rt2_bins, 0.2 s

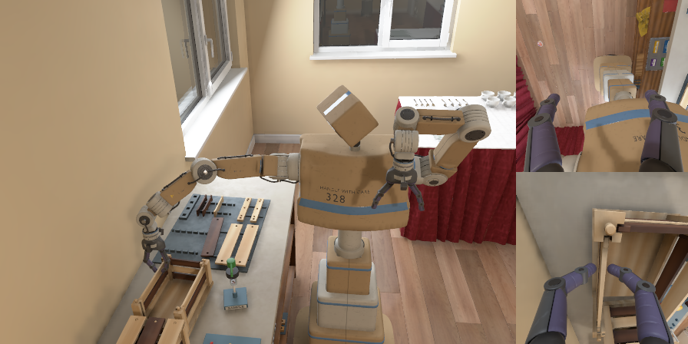R 291 -733 121, 12 6 -99, 7 99 7, 16, tips 0 -17 146, 0 16 147. L 251 132 439, 0 0 -100, 0 -100 0, 126, tips 0 75 146, 0 -74 147. Base. Camera 1462 -80 1271, -85 -17 -50, -16 98 -6

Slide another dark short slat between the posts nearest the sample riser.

0 126 128 145 128 128 128 247 128 132 127 128 120 126 128 128 128 128 128 128 0 128 128 128 128 128 128 128 128 128
